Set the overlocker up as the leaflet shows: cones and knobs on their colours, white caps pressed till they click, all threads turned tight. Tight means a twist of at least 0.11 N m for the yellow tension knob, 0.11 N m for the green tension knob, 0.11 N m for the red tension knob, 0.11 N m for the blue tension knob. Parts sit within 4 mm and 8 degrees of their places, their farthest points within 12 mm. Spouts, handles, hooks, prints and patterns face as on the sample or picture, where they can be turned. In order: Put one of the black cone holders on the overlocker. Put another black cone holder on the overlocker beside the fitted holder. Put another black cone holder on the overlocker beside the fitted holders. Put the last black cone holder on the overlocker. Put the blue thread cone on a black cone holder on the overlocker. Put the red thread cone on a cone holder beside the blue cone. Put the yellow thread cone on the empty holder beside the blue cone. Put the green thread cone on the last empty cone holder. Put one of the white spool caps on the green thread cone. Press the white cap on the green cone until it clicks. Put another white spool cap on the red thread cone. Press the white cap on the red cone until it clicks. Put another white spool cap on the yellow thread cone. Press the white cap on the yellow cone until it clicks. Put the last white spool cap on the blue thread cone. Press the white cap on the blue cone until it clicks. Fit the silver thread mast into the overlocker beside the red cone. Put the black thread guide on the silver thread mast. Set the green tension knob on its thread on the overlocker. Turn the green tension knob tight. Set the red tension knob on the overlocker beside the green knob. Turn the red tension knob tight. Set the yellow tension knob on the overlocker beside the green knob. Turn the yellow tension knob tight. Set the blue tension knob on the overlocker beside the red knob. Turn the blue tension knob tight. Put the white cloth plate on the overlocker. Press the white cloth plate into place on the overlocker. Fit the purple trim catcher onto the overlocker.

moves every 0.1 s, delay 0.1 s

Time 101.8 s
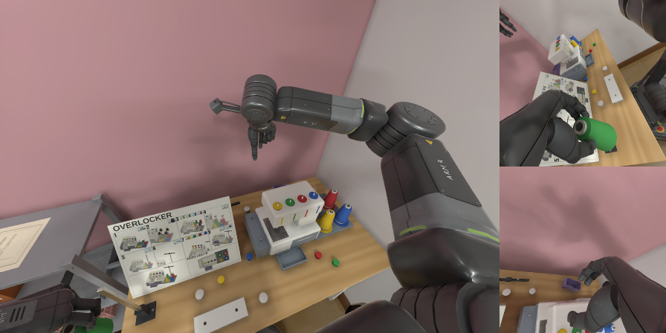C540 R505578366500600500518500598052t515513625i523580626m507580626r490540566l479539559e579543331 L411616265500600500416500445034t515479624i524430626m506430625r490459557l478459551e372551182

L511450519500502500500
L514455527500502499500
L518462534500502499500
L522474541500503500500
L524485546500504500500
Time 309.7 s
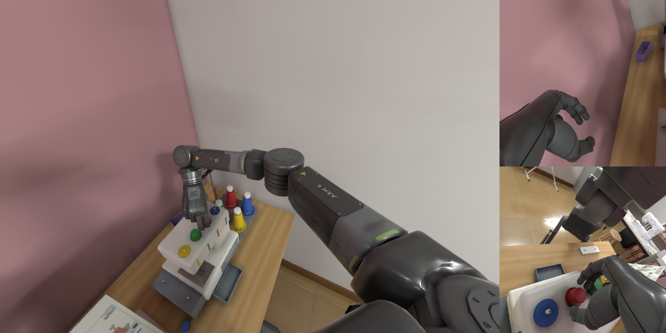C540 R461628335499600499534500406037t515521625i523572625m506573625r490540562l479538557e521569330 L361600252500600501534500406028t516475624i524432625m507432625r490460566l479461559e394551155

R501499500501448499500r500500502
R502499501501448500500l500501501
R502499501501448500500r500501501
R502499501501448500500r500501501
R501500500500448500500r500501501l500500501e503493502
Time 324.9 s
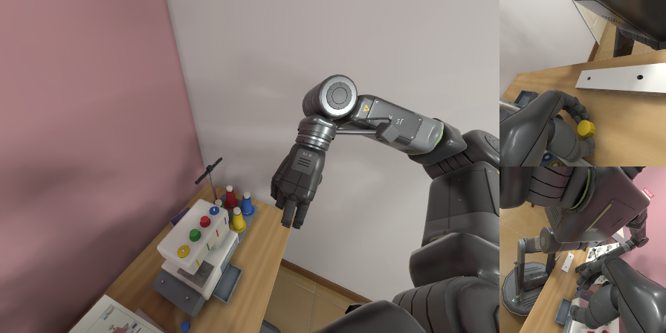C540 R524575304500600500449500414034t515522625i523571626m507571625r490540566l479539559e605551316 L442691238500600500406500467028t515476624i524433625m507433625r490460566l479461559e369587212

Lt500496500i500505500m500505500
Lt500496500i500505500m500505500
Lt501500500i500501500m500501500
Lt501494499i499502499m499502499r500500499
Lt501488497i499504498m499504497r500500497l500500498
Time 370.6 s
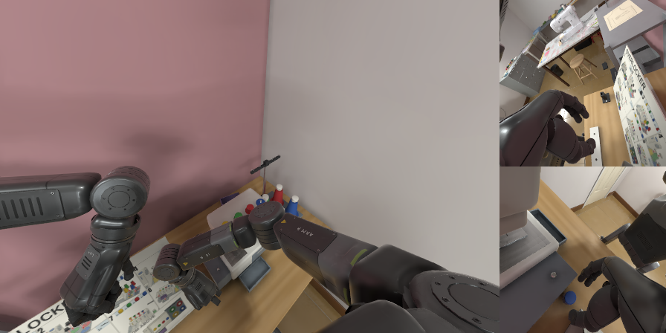C540 R463680297491598517582517446048t514515625i523579626m506579625r490540566l479539559e514602311 L433600277500600500549500587035t516478624i524429626m506428625r490460566l478460559e384534266

hold
hold
R501499499
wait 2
R502499499
hold
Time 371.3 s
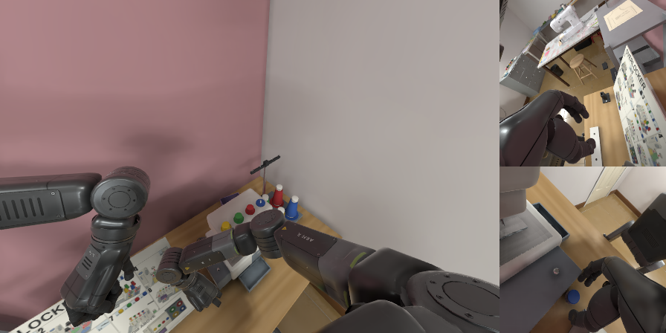C540 R463684296490598517582518446048t514515625i523579626m506579625r490540566l479539559e515605309 L433600277500600500549500587035t516478624i524429626m506428625r490460566l478460559e383534266

R502499499
hold
R501499499
hold
R500502500t501507500i500495500m500495500
R500508501e499509492
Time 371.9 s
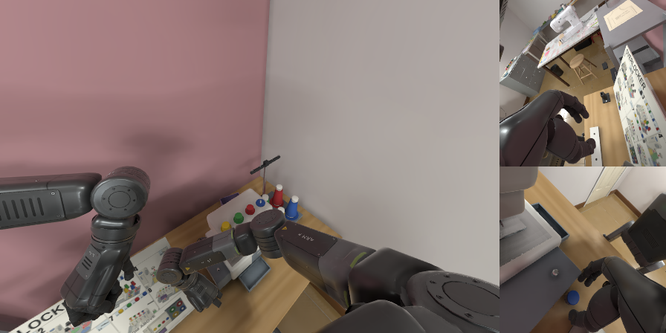C540 R463684296490598517582518446048t515515625i523579626m506579625r490540566l479539559e515605309 L433600277500600500549500587035t516478624i524429626m506428625r490460566l478460559e383534266

R500513501i500494500m500495500e500514487
R500514500t500505500i500494500m500495500e500515485
R501512500500499500500t500504500i500494500m500495500e499511488
R501509500t500504500i500494500m500495500
R501505500500500500500t500505500i500494500m500495500
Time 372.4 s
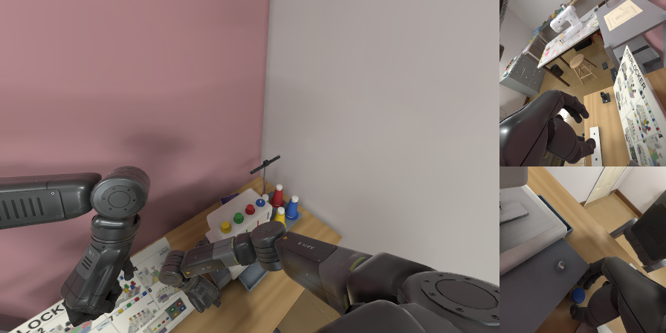C540 R463690297491598517583517446031t515524625i523570626m506571625r490540566l479539559e515611304 L433600277500600500549500587035t516478624i524429626m506428625r490460566l478460559e383534266

Rt500505500i500494500m500495500
Rt500505500i500494500m500496501
Rt500500499i500499499m500496500
Rt500505499i500497499m501500500
Rt501511497i499495498m500498499r500500498l500500499
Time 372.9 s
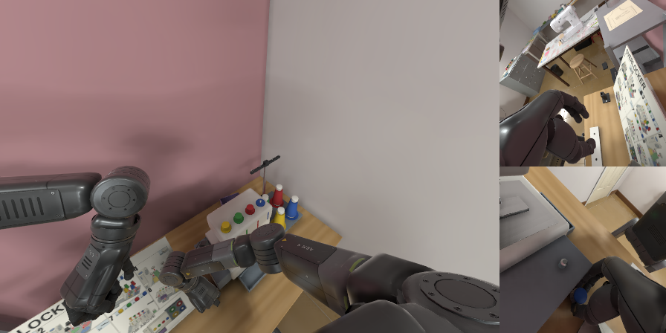C540 R463691297491598516583517447023t515526625i524564626m506564625r490540566l479539559e514611303 L433600277500600500549500587035t516478624i524429626m506428625r490460566l478460559e383534266

Rt501517496i499492498m500496498r500500497l500500497
Ri499492498m500495498
Ri499491498r500500497
R501500499t502515496r500500497l501501498
R501495499l501501498
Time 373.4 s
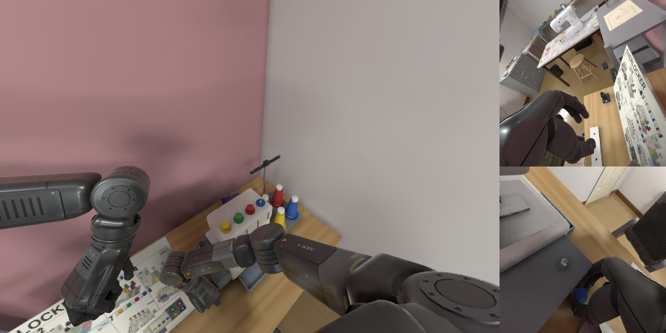C540 R463691297491598517583517446021t515528624i524563626m506565625r490540562l479539556e514611303 L433600277500600500549500587035t516478624i524429626m506428625r490460566l478460559e383534266

R501485499r500500497l501501498
R501471500l500500498
R500459500r500501497l500500498
R501451501
R503448500500499500500t503515496m499494498l500501498e506481520
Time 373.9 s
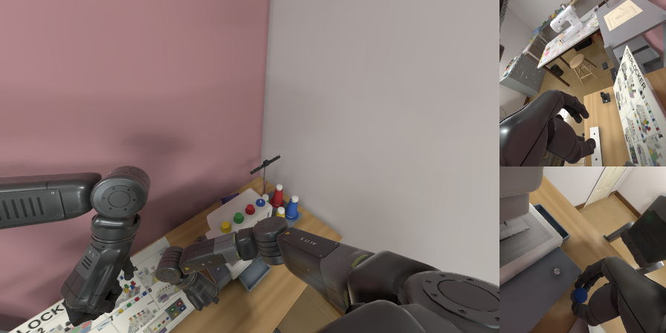C540 R463680297491598517583517446020t515528624i525563626m506565625r490540559l479540553e517608308 L433600277500600500549500587035t516478624i524429626m506428625r490460566l478460559e383534266

R508453501500498500500e507478522
R515465501500496500500r499501499e509475523
R520474502500495500500e511473524
R523479503500494499500e512470523
R529478505500492499500i498491497r500501499e514467523
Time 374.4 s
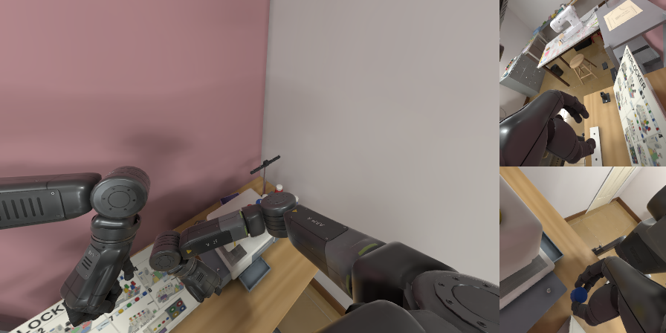C540 R469657298489598516586518452020t515529624i525564626m506564625r490542557l478541552e523592322 L433600277500600500549500587035t516478624i524429626m506428625r490460566l478460559e383534266

R535472507499489500500e523466524
R539469511499487500500e528462523
R540468515500486500500e530460520
R539468519500485500500e530453517
R539469521500484499500e530446514
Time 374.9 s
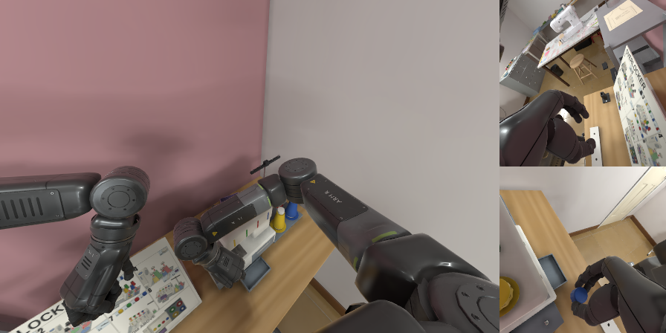C540 R486644303486598514594518470020t515529624i524564626m506564625r490542556l478541551e535576332 L433600277500600500549500587035t516478624i524429626m506428625r490460566l478460559e383534265

R536468524500484499500e533451509
R532467528500484499500
R527468531500484499500e536463500
R522467536500484500500e533459496
R517468539500484500500e532466494
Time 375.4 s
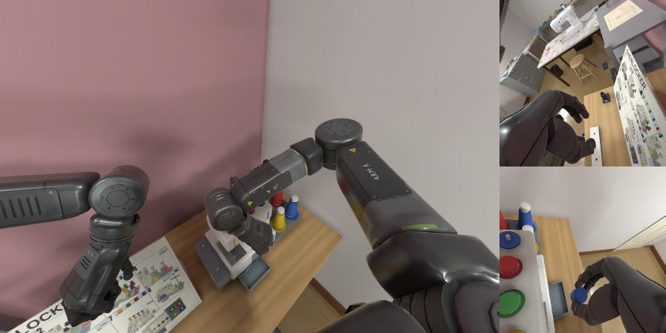C540 R505625319482598508598518503020t515529624i524564626m506564625r490542556l478541551e557547336 L433600277500600500549500587035t516478624i524429626m506428625r490460566l478460559e383534265

R513471541500484499500e530477493
R510474544500484499500
R507479547501484500500
R503486547501484500500
R500494545500485500500
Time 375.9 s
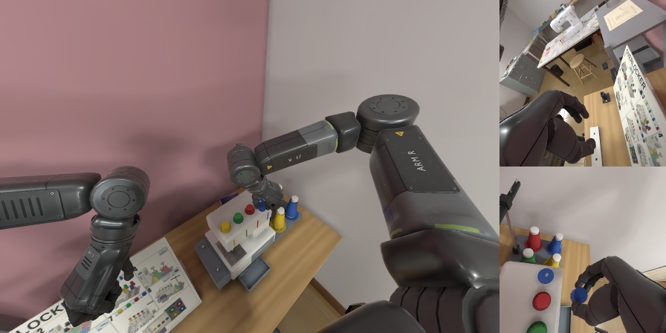C540 R511612340481598503594518529020t515529624i524564626m506564625r490542556l478541551e569539332 L433600277500600500549500587035t516478624i524429626m506428625r490460566l478460559e383534265

R499508535500489500500
R499525521501494500500
R499532508501497500500
R499529501
R500518498
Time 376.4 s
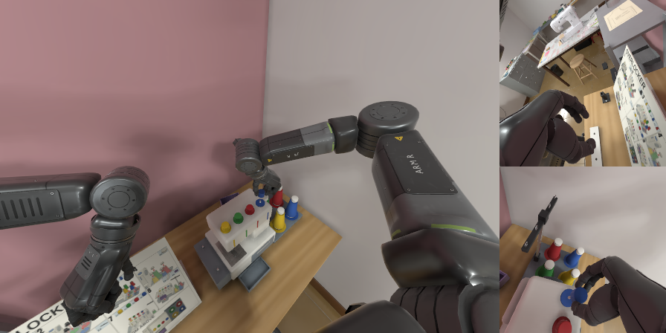C540 R510621356481598499588518545020t515529624i524564626m506564625r490542556l478541551e570545333 L433600277500600500549500587035t516478624i524429626m506428625r490460566l478460559e383534265

R500508497
hold
R500499499
hold
R500499499501500501500
R501499499503500504500e506496498
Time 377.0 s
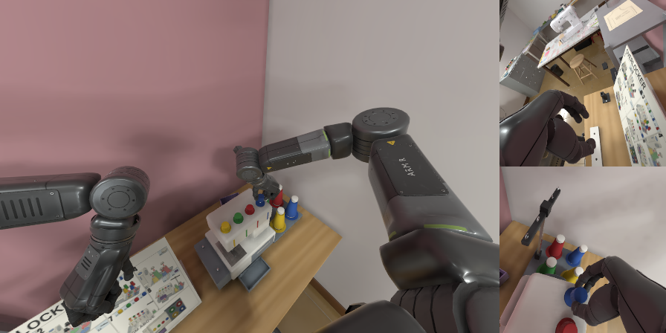C540 R510625356480598500588517545020t515529624i524564626m506564625r490542556l478541551e570546333 L433600277500600500549500587035t516478624i524429626m506428625r490460566l478460559e383534265

R501499498505501506500
R502498498506501508500
R502499497507500509500
R502499497508500509500
R501500498508501509500
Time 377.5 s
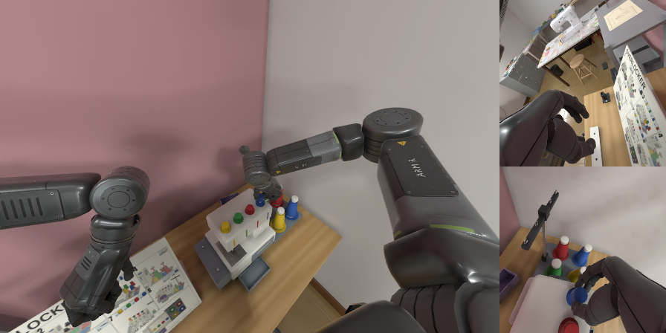C540 R510624356469595509586523546020t515529624i524564626m505564625r490542556l478541551e576546332 L433600277500600500549500587035t516478624i524429626m506428625r490460566l478460559e383534265

R501500499507501510500
R501499498506500509500
R501499498505500507500
R501499498504500504500
hold
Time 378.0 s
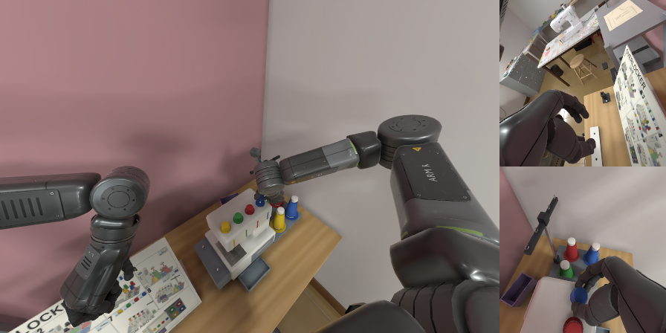C540 R510624356455587520582531549020t515529624i524564626m505564625r490542556l478541551e583549329 L433600277500600500549500587035t516478624i524429626m506428625r490460566l478460559e383534265

hold
hold
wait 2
R499499499
hold
hold
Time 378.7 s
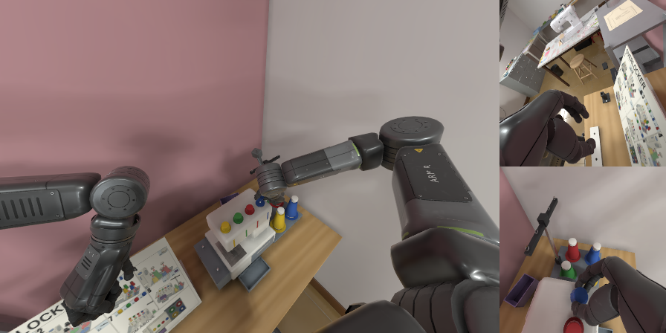C540 R510624356454586522581531549020t515529624i524564626m505564625r490542556l478541551e584549329 L433600277500600500549500587035t516478624i524429626m506428625r490460566l478460559e383534265

hold
R500501499
R500503499500500501500
R500505499
R500506499
R500507499
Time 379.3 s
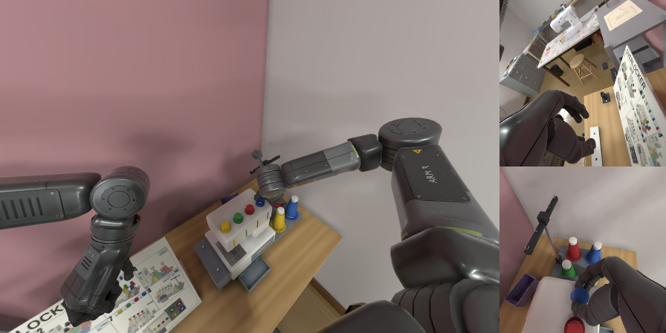C540 R510626356453585522581532549020t516528624i524563626m505564625r490542556l478541551e584550329 L433600277500600500549500587035t516478624i524429626m506428625r490460566l478460559e383534265

R500509498500500500500t500515496m501495498r500501500
hold
R501506497
Rt497515496m500498500
hold
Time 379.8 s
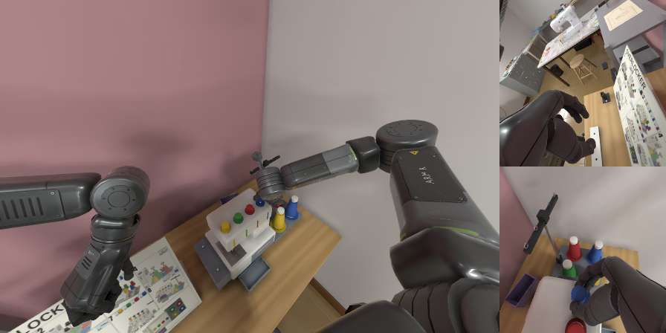C540 R510627356453585523581532549020t518527625i524563626m506562623r490543556l478541551e584551329 L433600277500600500549500587035t516478624i524429626m506428625r490460566l478460559e383534265

R501503497
R501499498
R500495499
R499492499500500500500
R499490500
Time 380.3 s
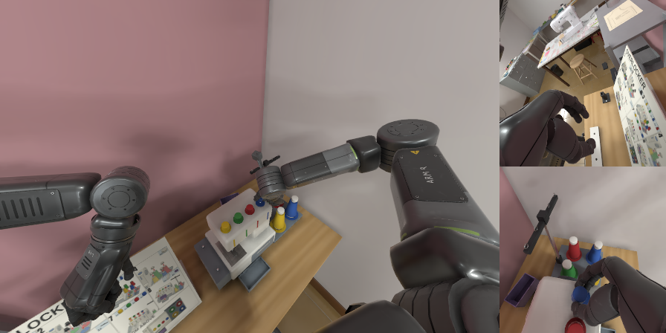C540 R510626356453585522581532549020t514528624i524563625m506564625r490543556l478541551e584550329 L433600277500600500549500587035t516478624i524429626m506428625r490460566l478460559e383534265

R500493499t503514496m500495498
hold
hold
hold
R500500498499500500500
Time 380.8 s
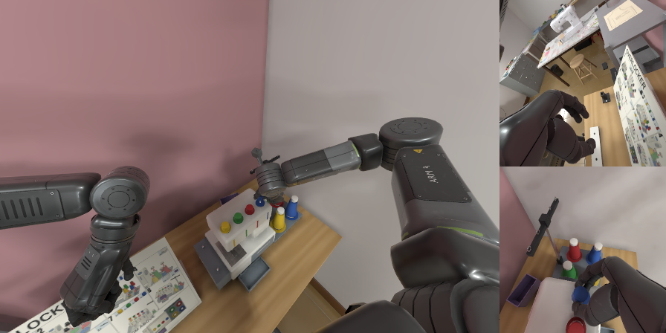C540 R510624356453585522581532549020t514529624i524563626m506564625r490543556l478541551e584550329 L433600277500600500549500587035t516478624i524429626m506428625r490460566l478460559e383534265

R500501497498500500500
R500502497498500500500
R500503498
R500505498499500500500t503514496i498491497
R500506499
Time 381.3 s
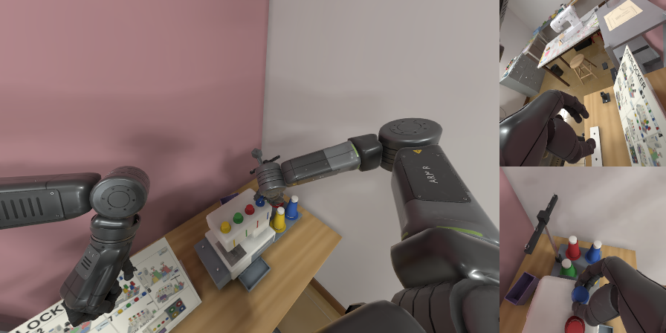C540 R510626356453586520581533548020t514529624i524563626m506564625r490543556l478541551e584551329 L433600277500600500549500587035t516478624i524429626m506428625r490460566l478460559e383534265

R500506499
R500507499
hold
R500505498
hold
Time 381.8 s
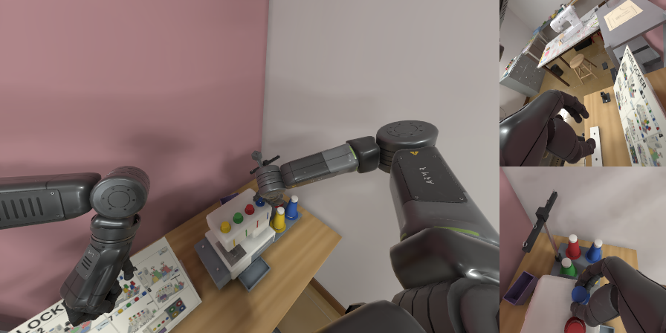C540 R510628356452586520581533549020t516527624i524562625m506562623r490543556l478541551e584551329 L433600277500600500549500587035t516478624i524429626m506428625r490460566l478460559e383534266

Rt501516496m500498500
R500504498
R500500498
R500496499500500500500
R499493500
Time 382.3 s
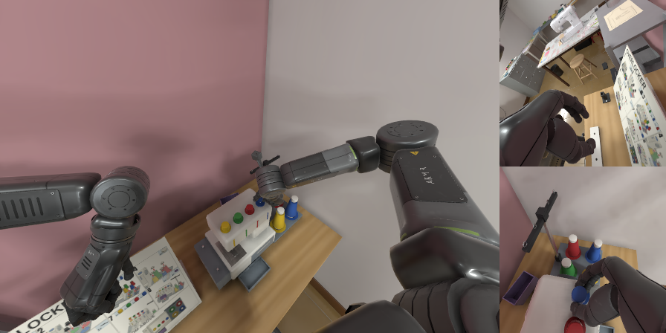C540 R510627356453586520581533548020t516528624i524563625m506563624r490543556l478541551e584551329 L433600277500600500549500587035t516478624i524429626m506428625r490460566l478460559e383534266

R499490500
hold
R500496498
hold
hold
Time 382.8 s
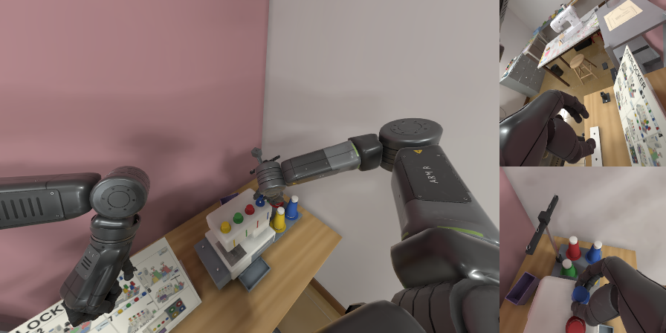C540 R510625356453586520581533549020t516528624i524563625m506564624r490543556l478541551e584550329 L433600277500600500549500587035t516478624i524429626m506428625r490460566l478460559e383534265

R501502498
R501504497500500501500
R501506497
R501506498e498500501
R500507499
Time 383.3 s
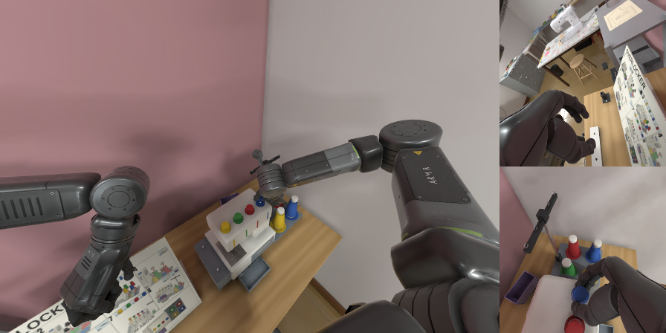C540 R510627355452585520581534549020t516528624i524563625m506564624r490543556l478541551e584551329 L433600277500600500549500587035t516478624i524429626m506428625r490460566l478460559e383534265

R500507499
hold
hold
R500505499
hold
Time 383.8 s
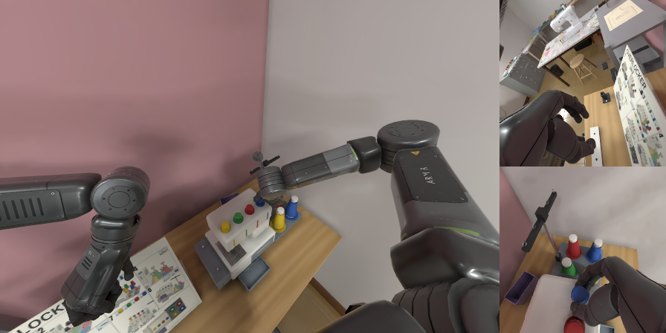C540 R510628356452585521580534549020t517527625i524562625m506563623r490543556l478541551e584551329 L433600277500600500549500587035t516478624i524429626m506428625r490460566l478460559e383534266

hold
R500501499t499516496i498492498m500498501
R500496499
R500493499500500500500
R500491499m500496498
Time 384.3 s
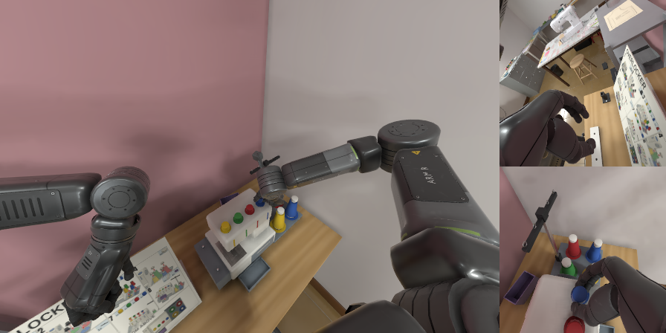C540 R510627356452585520581534549020t515529624i524564626m506565625r490543556l478541551e584550329 L433600277500600500549500587035t516478624i524429626m506428625r490460566l478460559e383534265

R500493499
hold
Rt503514496m500494498
hold
hold
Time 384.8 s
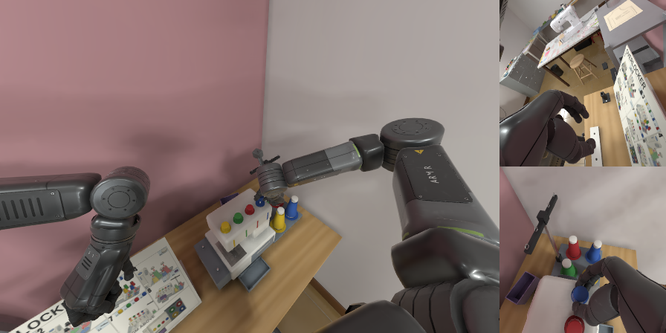C540 R510625355452585521580534549020t514529624i524564626m506565625r490543556l478541551e585550329 L433600277500600500549500587035t516478624i524429626m506428625r490460566l478460559e383534265

R500501499
R500504499500500501500
R500506499
R500506498
R500506498
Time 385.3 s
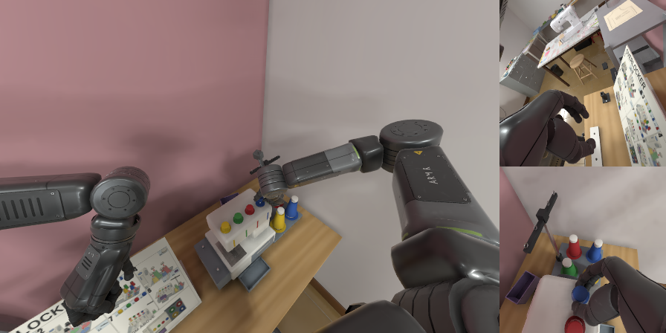C540 R510627356451585520580535549020t515529624i524564626m506565625r490543556l478541551e585551328 L433600277500600500549500587035t516478624i524429626m506428625r490460566l478460559e383534265

R500507498
R500506498500500500500
Rm500497500
R500504498
hold
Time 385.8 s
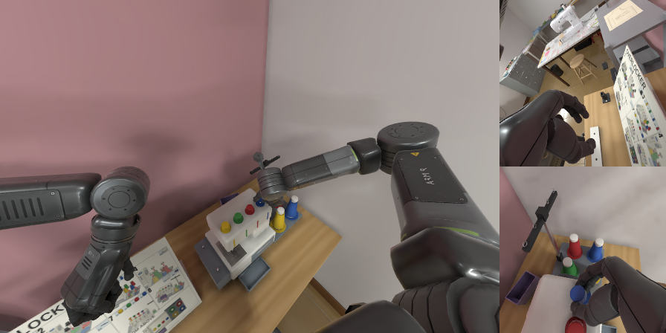C540 R510628356451584521580535549019t516528624i524563626m506561624r490543556l478541551e585552329 L433600277500600500549500587035t516478624i524429626m506428625r490460566l478460559e383534265

R501502497t500516495m500501500
R501498498
R500494498500500500500
R500491499
R499489500t503513497i498488496m500497499
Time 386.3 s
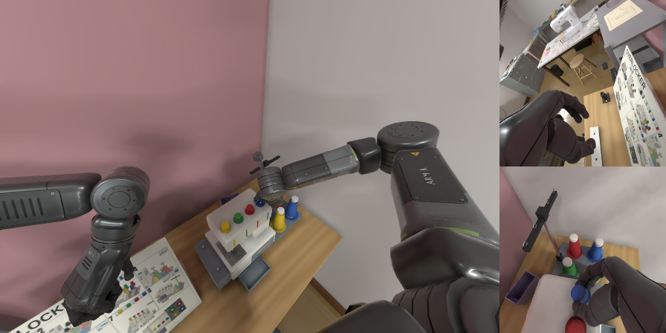C540 R509627356451584521580535549019t514530623i524565626m506563624r490543556l478541551e585551329 L433600277500600500549500587035t516478624i524429626m506428625r490460566l478460559e383534265

R500492500
hold
R500499499
hold
R501500498500501500500t505514497
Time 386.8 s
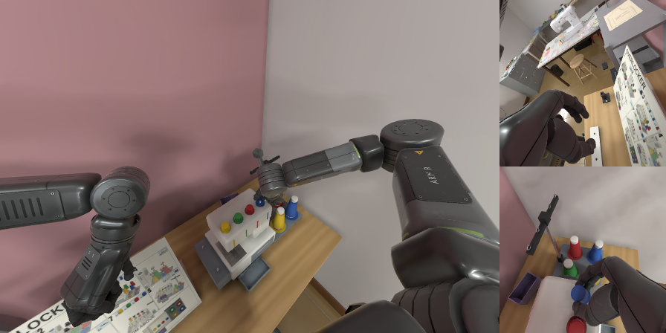C540 R509625356451584521580535549019t514529624i524564626m506562624r490543556l478541551e585550328 L433600277500600500549500587035t516478624i524429626m506428625r490460566l478460559e383534265

R506500497501503499500
R513501495501507497500
R521502492501511494500
R527503490502514492500
R530506489502515492500e500502500
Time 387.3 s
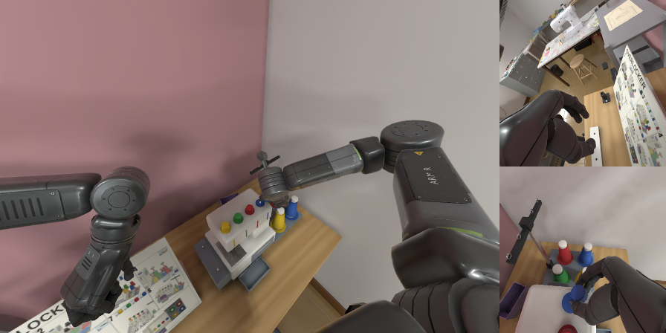C540 R518627354461587530589527536019t516529625i524564626m506562624r490543556l478541551e585551328 L433600277500600500549500587035t516478624i524429626m506428625r490460566l478460559e383534265

R530509489502516492500e498503501
R531515489502517492500
R531521489502516491500
R529529490502515491500
R527536491502515492500
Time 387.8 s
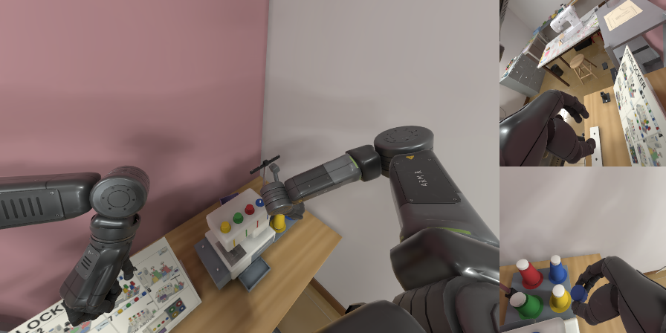C540 R536637349486590541599511509019t516529625i524564626m506562624r490543556l478541551e584557329 L433600277500600500549500587035t516478624i524429626m506428625r490460566l478460559e383534265

R523542492502513494500
R520546493501510495500
R517548494501509495500
R516548494501509495500e485528501
R516548494501509496500
